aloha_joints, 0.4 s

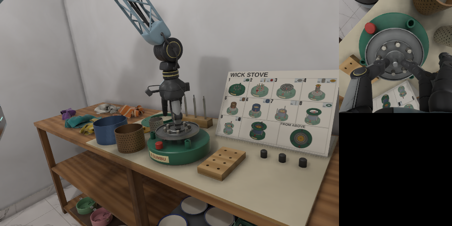R joints -3 41 -2 105 6 33 -69, 720 30 134, 2 4 -100, 41 91 4, 28, tips 0 -27 176, 30 114 165, 0 24 178, -30 114 165. Torso joints 597. Camera 294 -674 419, 47 83 -28, 85 -52 -12
[-0.059, 0.713, -0.037, 1.831, 0.108, 0.578, -1.211, 0.18, 0.000, -0.027, 0.176, 0.030, 0.114, 0.165, 0.000, 0.024, 0.178, -0.030, 0.114, 0.165, 0.597]

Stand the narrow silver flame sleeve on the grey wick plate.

[-0.061, 0.673, -0.038, 1.829, 0.101, 0.618, -1.203, 0.18, 0.000, -0.027, 0.176, 0.030, 0.124, 0.158, 0.000, 0.025, 0.178, -0.030, 0.125, 0.157, 0.597]
